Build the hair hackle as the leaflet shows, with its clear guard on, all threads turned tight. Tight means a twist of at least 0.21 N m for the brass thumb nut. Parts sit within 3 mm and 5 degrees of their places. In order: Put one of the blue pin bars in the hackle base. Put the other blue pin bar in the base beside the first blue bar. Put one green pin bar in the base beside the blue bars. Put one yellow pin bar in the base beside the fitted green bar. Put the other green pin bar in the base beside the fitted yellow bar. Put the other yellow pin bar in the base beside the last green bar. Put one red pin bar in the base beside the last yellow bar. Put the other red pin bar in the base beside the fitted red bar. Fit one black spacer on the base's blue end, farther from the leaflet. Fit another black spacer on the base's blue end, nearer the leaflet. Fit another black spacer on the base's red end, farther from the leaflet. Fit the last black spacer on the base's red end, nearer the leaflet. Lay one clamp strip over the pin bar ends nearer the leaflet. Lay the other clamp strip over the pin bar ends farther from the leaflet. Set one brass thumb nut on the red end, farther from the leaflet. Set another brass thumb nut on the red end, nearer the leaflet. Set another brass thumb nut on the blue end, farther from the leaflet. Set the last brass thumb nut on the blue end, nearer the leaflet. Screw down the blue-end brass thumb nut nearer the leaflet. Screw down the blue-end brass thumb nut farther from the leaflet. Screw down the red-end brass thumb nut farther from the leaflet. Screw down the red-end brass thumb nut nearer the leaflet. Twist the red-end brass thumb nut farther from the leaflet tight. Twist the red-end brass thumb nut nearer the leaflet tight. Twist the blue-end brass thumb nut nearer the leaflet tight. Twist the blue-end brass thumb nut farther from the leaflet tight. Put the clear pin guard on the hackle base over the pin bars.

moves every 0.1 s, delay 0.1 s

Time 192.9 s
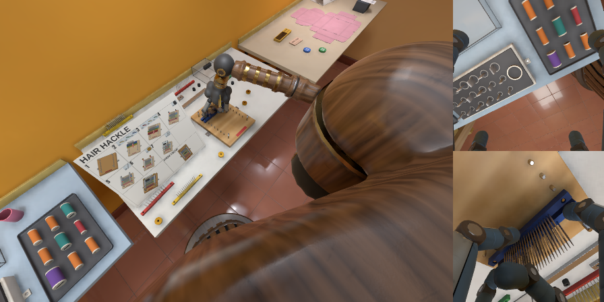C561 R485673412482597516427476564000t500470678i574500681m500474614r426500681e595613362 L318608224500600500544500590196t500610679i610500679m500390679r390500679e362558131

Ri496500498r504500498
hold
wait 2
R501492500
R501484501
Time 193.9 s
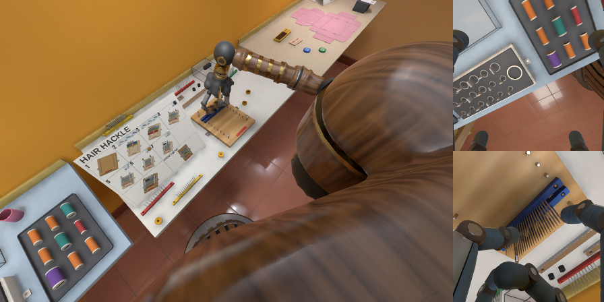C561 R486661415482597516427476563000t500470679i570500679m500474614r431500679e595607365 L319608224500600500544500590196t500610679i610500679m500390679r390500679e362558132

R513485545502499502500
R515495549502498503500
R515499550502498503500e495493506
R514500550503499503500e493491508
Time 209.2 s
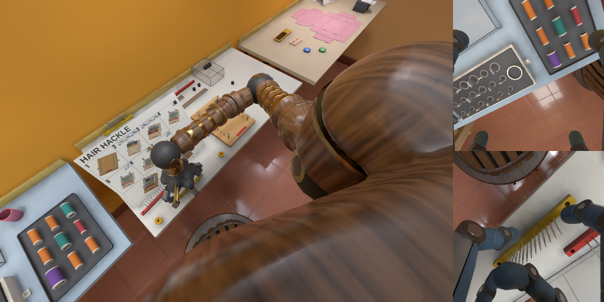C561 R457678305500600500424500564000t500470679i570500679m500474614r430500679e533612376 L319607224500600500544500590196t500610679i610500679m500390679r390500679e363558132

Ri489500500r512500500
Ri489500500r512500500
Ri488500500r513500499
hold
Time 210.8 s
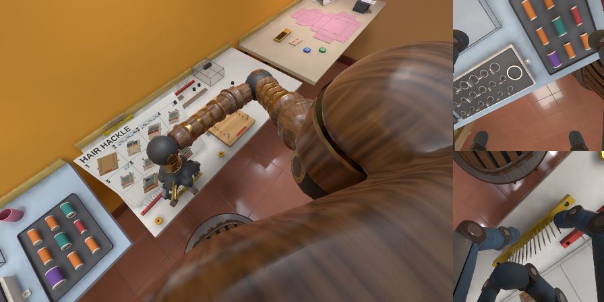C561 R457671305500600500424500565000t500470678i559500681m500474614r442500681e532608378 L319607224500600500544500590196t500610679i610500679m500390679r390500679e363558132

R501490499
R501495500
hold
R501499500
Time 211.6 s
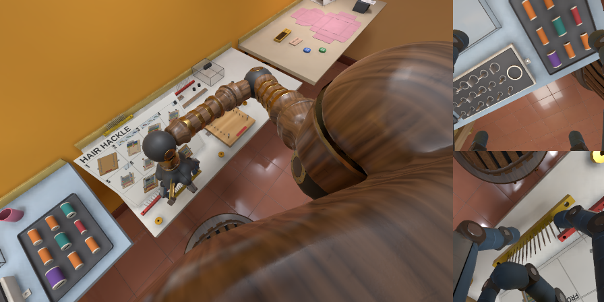C561 R457666305500600500424500564000t500470678i559500681m500474614r442500681e530607378 L319607224500600500544500590196t500610679i610500679m500390679r390500679e363558132

R511491518
R515494528
R519497537e544486507
R523500542e550484505
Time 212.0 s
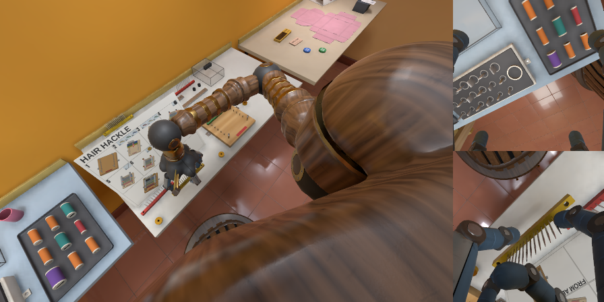C561 R461663313500600500424500564000t500470678i559500681m500474614r442500681e540603381 L319608224500600500544500590196t500610679i610500679m500390679r390500679e363558132

R523501544e551485502
R523500545
R522500545
R521501546500501499500
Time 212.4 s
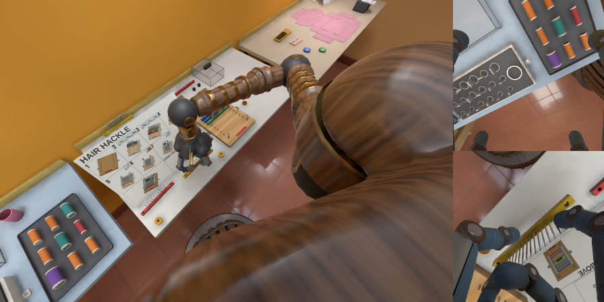C561 R471663332500600499423500564000t500470678i559500681m500474614r442500681e563597381 L319607224500600500544500590196t500610679i610500679m500390679r390500679e362558132

R519501546
R518500546e531485495
R518500547
R517500547
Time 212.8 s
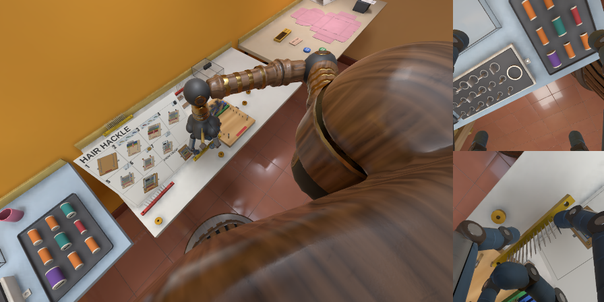C561 R479664353501600499424501565000t500470678i559500681m500474614r442500681e580591378 L319608224500600500544500590196t500610679i610500679m500390679r390500679e362558132

R516501547
R515501548
R514501548e510490498
R513500548500501500500
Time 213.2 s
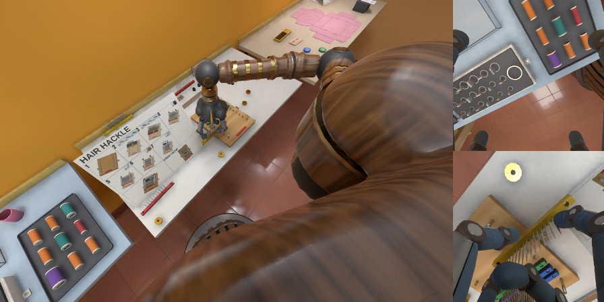C561 R486664375501600499424502565000t500470678i559500681m500474614r442500681e589588375 L318608224500600500544500590196t500610679i610500679m500390679r390500679e362558132

R513500547
R513501546
R511502540
R509502531e497496502
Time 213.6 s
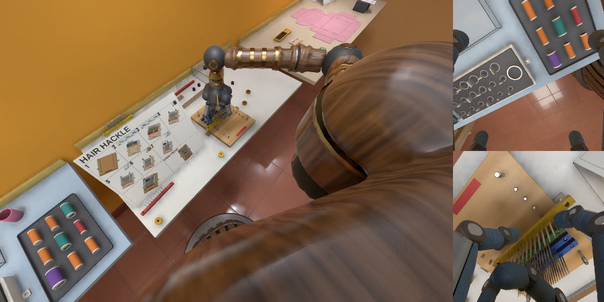C561 R491665396501600498424502565000t500470678i559500681m500474614r442500681e592585375 L319607224500600500544500590196t500610679i610500679m500390679r390500679e362558131

R505505517e497498502
R502508506
R501506500
hold
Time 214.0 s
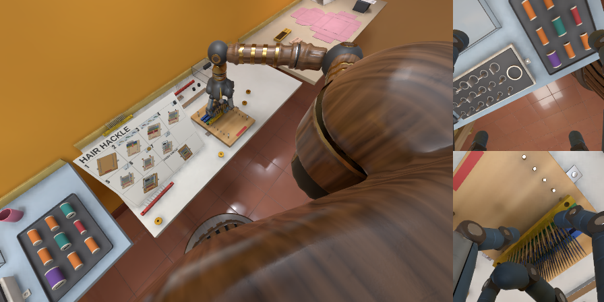C561 R493667405501600498424502566000t500470678i559500681m500474614r442500681e591585375 L319607224500600500544500590196t500610679i610500679m500390679r390500679e362558131

hold
hold
hold
R501502499
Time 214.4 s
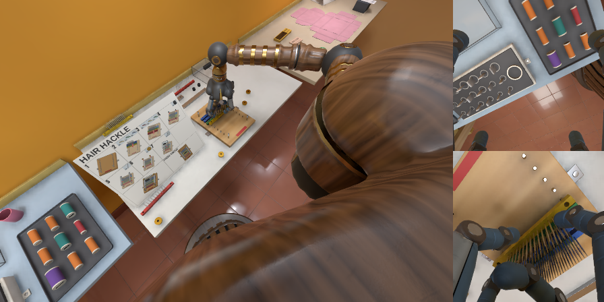C561 R493668405501600498425502566000t500470678i559500681m500474614r442500681e592585375 L319607224500600500544500590196t500610679i610500679m500390679r390500679e362558131

R501505499
R501506499
R501506499
R501506500
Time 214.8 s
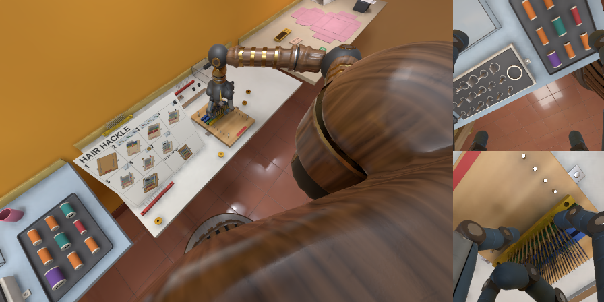C561 R493670405501600498425502566000t500470678i559500681m500474614r442500681e591586375 L319607224500600500544500590196t500610679i610500679m500390679r390500679e362558131

R501506500
hold
hold
hold
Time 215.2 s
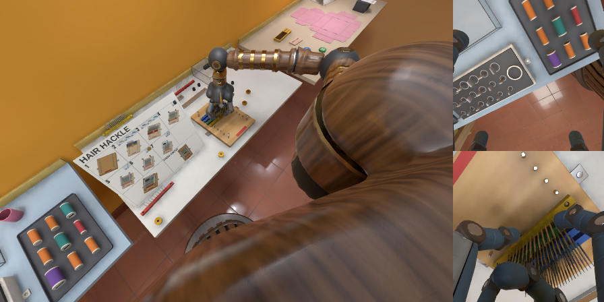C561 R493673405501600498424502566000t500470678i559500681m500474614r442500681e591588374 L319607224500600500544500590196t500610679i610500679m500390679r390500679e362558131

Ri510500500r488500500
Ri514500500r486500500
Ri515500501r484500501
R501500500i508500499r490500499
Ri500500499r499500499
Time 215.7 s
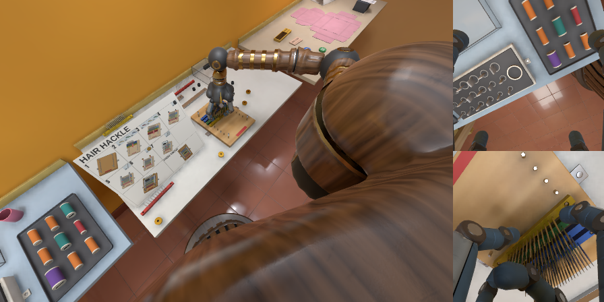C561 R493672405501600498425502566000t500470678i571500681m500474614r430500681e591588374 L319607224500600500544500590196t500610679i610500679m500390679r390500679e362558131

Ri497500498r503500498
hold
Rr502500499
hold
Ri500500499
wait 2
R501493499
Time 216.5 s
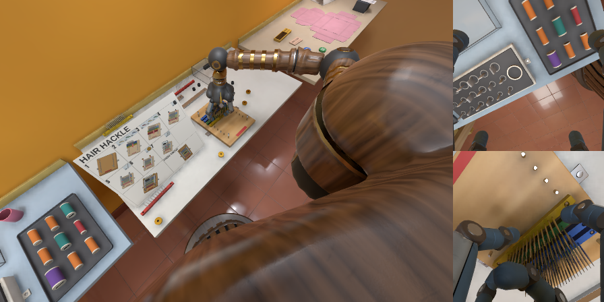C561 R493673405501600498425502566000t500470679i570500679m500474614r430500679e591588374 L319607224500600500544500590196t500610679i610500679m500390679r390500679e362558131

R501485499
R501475500e500486503
R499468501e498481505
R488467507e486482510
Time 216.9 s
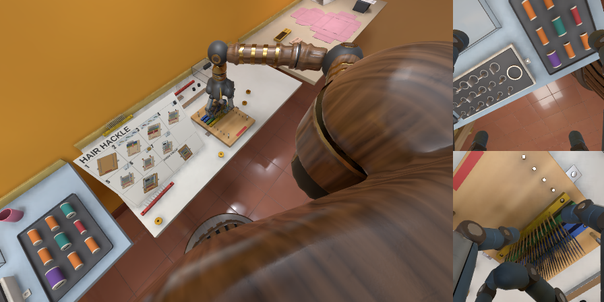C561 R493665405501600499425502566000t500470679i570500679m500474614r430500679e592585375 L319607224500600500544500590196t500610679i610500679m500390679r390500679e362558131

R475472514e472486515
R464484520e461492517
R459495524500501500500e455499516
R458500525e453500514
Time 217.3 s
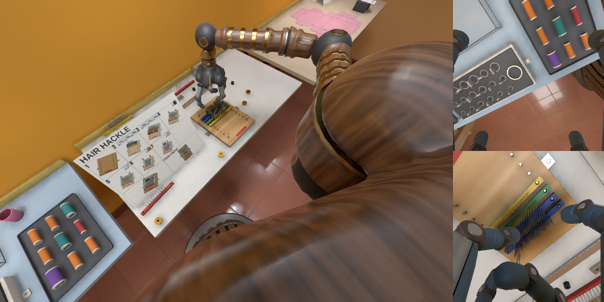C561 R480655412501600498425502566000t500470679i570500679m500474614r430500679e582578380 L318608224500600500544500590196t500610679i610500679m500390679r390500679e362558132

R458500524e452499512
R457499523501501501500e451498510
R456499520e451499507
R455499511502501501500e450500505
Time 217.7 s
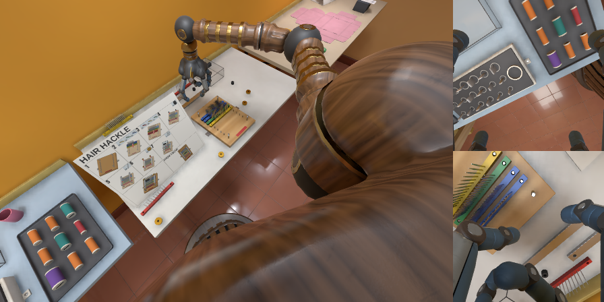C561 R461655423501600497426503567000t500470679i570500679m500474614r430500679e560577386 L319607224500600500544500590196t500610679i610500679m500390679r390500679e363558131

R454500498e454501502
R457500483502501501500e463502500
R463500471e471502499
R467499464e476503498
